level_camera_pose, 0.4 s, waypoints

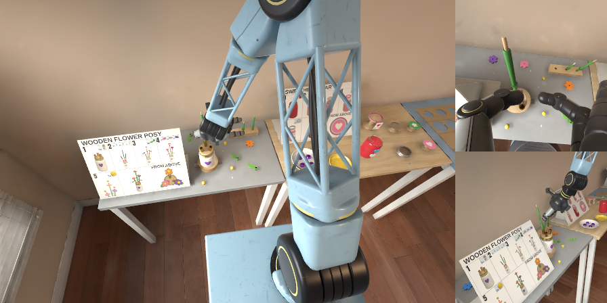R -65 748 634, -10 81 58, 98 -4 21, 24, tips 0 -25 158, 30 125 157, 0 23 160, -30 125 156. Base. Camera 980, 0 82 58, 100 0 0
R484687408490581558598496521024t500500500i500500500m500500500r500500500 B500500500

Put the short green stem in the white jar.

R508707426509575566600494494024m500500499r500500501
